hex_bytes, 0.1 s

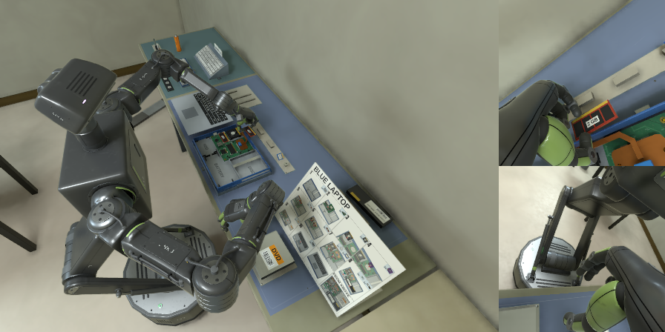R -59 840 425, 0 100 0, -99 0 11, 56, tips 15 11 124, 24 82 126, 6 83 125, -10 40 66, -22 39 60. L -26 877 949, -1 100 -1, -85 -1 -52, 14, tips 18 -26 107, 17 -67 108, 7 -44 63, -10 -42 56, -22 -41 51. Base. Camera 1737, -2 77 64, 100 2 0

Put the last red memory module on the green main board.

80080080080080080069680080080080080080080080080080080080080080080084190E8047FB800823FFF800800800800800800800800800800800800800800800800800800
